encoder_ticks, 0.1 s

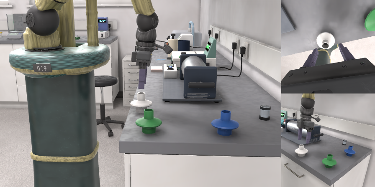R joints -59 43 36 129 -53 30 50, 74 357 991, 0 -8 -100, 100 -2 0, 68. Torso joints 808. Camera 1230 431 1258, -96 -7 -26, -7 100 -1
1372,2537,2458,3516,1447,2391,2612,68,808

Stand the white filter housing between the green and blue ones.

1362,2543,2466,3517,1445,2393,2618,68,808
